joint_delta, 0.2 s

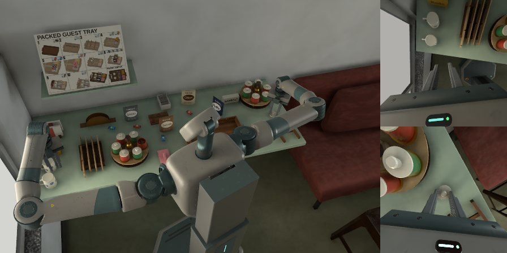R joints 80 97 -99 83 -87 71 -134, 357 -780 22, 0 0 -100, -86 -50 0, 34. L joints 110 79 -96 108 98 -102 30, 484 520 240, 0 0 -100, 0 -100 0, 30. Torso joints 654. Base. Camera -576 509 1558, 54 -38 -75, -54 -84 4

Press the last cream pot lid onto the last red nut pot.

R500500500500500499500500 B500500500
